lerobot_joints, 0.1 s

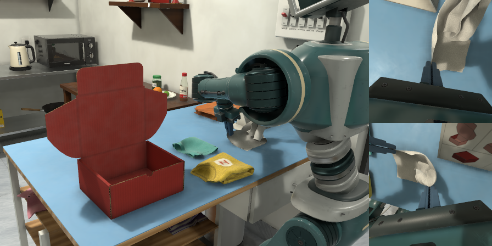R joints 75 68 -83 104 -90 78 -172, 439 -314 115, 2 17 -99, 44 -88 -15, 2. L joints 77 -12 -99 47 95 -62 -34, 501 -161 48, 0 -30 -95, -100 3 -1, 2. Torso joints 409. Base. Camera -428 869 570, 72 -60 -33, -63 -78 3
{"right_j1.pos": 75.2, "right_j2.pos": 67.8, "right_j3.pos": -83.4, "right_j4.pos": 103.7, "right_j5.pos": -89.6, "right_j6.pos": 77.8, "right_j7.pos": -171.6, "right_grip.pos": 2, "left_j1.pos": 77.2, "left_j2.pos": -11.7, "left_j3.pos": -98.8, "left_j4.pos": 47.4, "left_j5.pos": 94.7, "left_j6.pos": -62.0, "left_j7.pos": -34.5, "left_grip.pos": 2, "t1.pos": 409.0, "forward.pos": 0.0, "left.pos": 0.0, "turn_left.pos": 0.0}

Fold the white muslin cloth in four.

{"right_j1.pos": 75.8, "right_j2.pos": 69.2, "right_j3.pos": -82.7, "right_j4.pos": 105.2, "right_j5.pos": -88.7, "right_j6.pos": 78.7, "right_j7.pos": -171.3, "right_grip.pos": 0, "left_j1.pos": 79.8, "left_j2.pos": -8.7, "left_j3.pos": -97.7, "left_j4.pos": 53.5, "left_j5.pos": 94.6, "left_j6.pos": -63.8, "left_j7.pos": -32.4, "left_grip.pos": 0, "t1.pos": 409.0, "forward.pos": -0.1, "left.pos": 0.0, "turn_left.pos": 0.0}
